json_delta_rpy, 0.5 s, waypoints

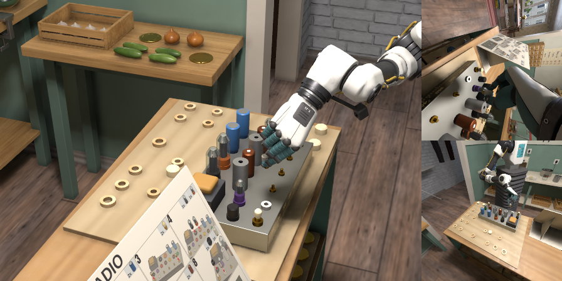R 409 -357 162, 38 -47 -79, 76 65 -2, 3, tips 16 34 124, 16 60 126, 7 45 63, -10 43 56, -22 42 51. Base. Camera 1128 445 882, -49 -69 -53, -81 58 0

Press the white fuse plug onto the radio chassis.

{"arm": {"position": {"x": 16.2, "y": 28.1, "z": -31.5}, "rotation": {"roll": -4.8, "pitch": -4.1, "yaw": 21.5}, "grip": 0.00, "thumb": {"thumb_x": 1.1, "thumb_y": 16.8, "thumb_z": -5.7}, "index": {"index_x": 2.9, "index_y": -19.0, "index_z": -6.9}, "middle": {"middle_x": -0.2, "middle_y": 0.1, "middle_z": -0.2}, "ring": {"ring_x": -0.2, "ring_y": -0.3, "ring_z": -0.1}, "little": {"little_x": 0.4, "little_y": -0.2, "little_z": -0.2}}, "base": {"forward": 0.2, "left": 0.0, "turn_left": 0.0}}
